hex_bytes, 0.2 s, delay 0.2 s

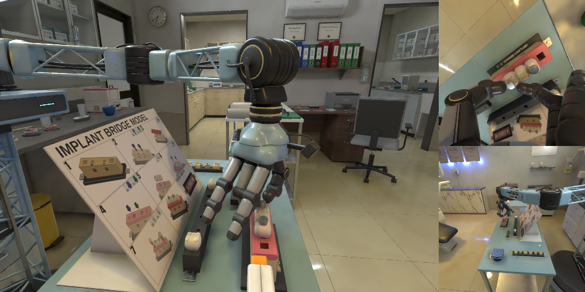R 85 258 432, 0 100 -1, -72 0 -70, 18, tips 0 -22 158, 30 119 162, 0 19 160, -30 122 159. Camera 1224, 0 29 96, 100 1 0

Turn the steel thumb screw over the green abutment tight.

80C8007FF802801452E1F80080080080080080080080080080080D7F6
